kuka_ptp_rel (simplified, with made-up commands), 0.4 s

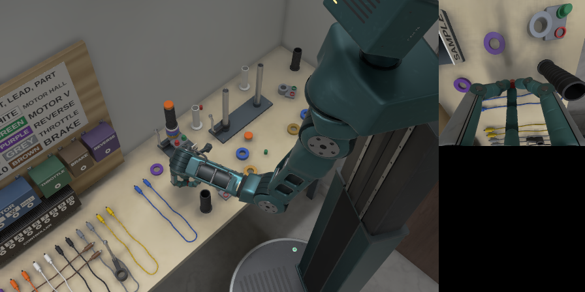R joints 38 9 87 -35 -75 -117, 348 -287 71, 1 0 -100, 14 99 0, 5, tips 0 -12 152, 13 7 152, -5 3 150. Torso joints 811. Base. Camera 418 460 1338, -14 -56 -82, -97 25 -1

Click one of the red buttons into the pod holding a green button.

PTP_REL {A1 4.00, A2 -9.10, A3 10.94, A4 -3.00, A5 -9.51, A6 9.56}
GRIP(8.1)
SET_thumb({thumb_x 0.0, thumb_y 0.9, thumb_z -0.6})
SET_index({index_x -0.5, index_y -1.2, index_z -0.8})
SET_middle({middle_x -0.4, middle_y 0.9, middle_z 1.0})
